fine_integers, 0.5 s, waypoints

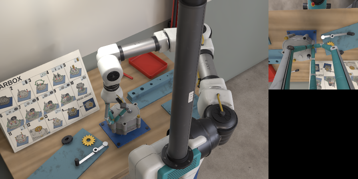R 429 -43 124, 0 0 -100, 49 87 0, 4, tips 0 -9 199, 8 3 199, -6 3 198. Base. Camera -408 406 1342, 56 -37 -74, -54 -84 1
42919,-4297,12357,-7876,-30410,31,382,0,-885,19871,848,301,19924,-635,313,19845,0,0,0

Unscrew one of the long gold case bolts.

42920,-4268,12518,-7554,-30495,3,0,0,-129,19635,55,-258,19563,40,-123,19525,2,15,-3
